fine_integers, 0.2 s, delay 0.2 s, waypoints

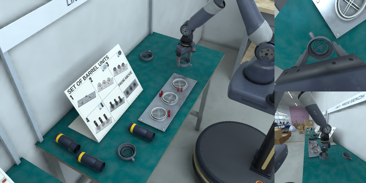R 478 23 66, 1 0 -100, 33 94 0, 81. Base. Camera 1 1272 1069, 39 -61 -69, -84 -54 -1
47819,2313,6643,5248,30901,-26,8108,0,0,0

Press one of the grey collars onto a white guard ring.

46337,6347,7567,9623,29830,32,7039,0,0,0
